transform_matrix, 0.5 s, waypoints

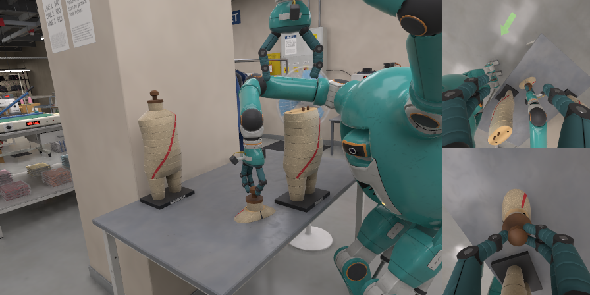R 477 -28 813, 1 -1 -100, 38 -92 1, 23, tips 0 -20 145, 12 20 146, -12 20 146. L 428 204 1185, 0 0 -100, 97 -25 0, 89, tips 0 54 146, 12 -52 147, -12 -53 147. Base. Camera 658 879 1195, -9 -97 -24, -99 11 -7
right matrix: 0.923 0.384 0.008 0.477 0.384 -0.923 -0.008 -0.028 0.004 0.010 -1.000 0.813; gripper: 0.023; thumb: 0.000 -0.020 0.145; index: 0.012 0.020 0.146; middle: -0.012 0.020 0.146
left matrix: 0.250 0.968 0.003 0.428 0.968 -0.250 -0.003 0.204 -0.002 0.004 -1.000 1.185; gripper: 0.089; thumb: 0.000 0.054 0.146; index: 0.012 -0.052 0.147; middle: -0.012 -0.053 0.147
base: 0.000 0.000 0.000

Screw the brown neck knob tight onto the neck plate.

right matrix: 0.997 0.078 0.006 0.479 0.079 -0.997 -0.009 -0.029 0.006 0.009 -1.000 0.813; gripper: 0.026; thumb: 0.000 -0.022 0.145; index: 0.012 0.022 0.146; middle: -0.012 0.023 0.146
left matrix: 0.250 0.968 0.003 0.428 0.968 -0.250 -0.003 0.204 -0.003 0.004 -1.000 1.185; gripper: 0.090; thumb: 0.000 0.055 0.146; index: 0.012 -0.053 0.147
